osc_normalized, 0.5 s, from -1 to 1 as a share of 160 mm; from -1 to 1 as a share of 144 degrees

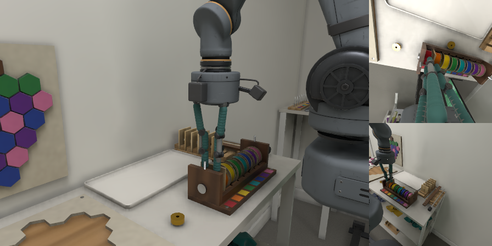R 344 144 89, 0 -1 -100, 86 -51 0, 20. Base. Camera 53 609 308, 61 -76 -23, -78 -63 0

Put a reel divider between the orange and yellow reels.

[0.131, -0.223, 0.438, 0.000, -0.003, -0.182, 0.68, 0.000, 0.000, 0.000]
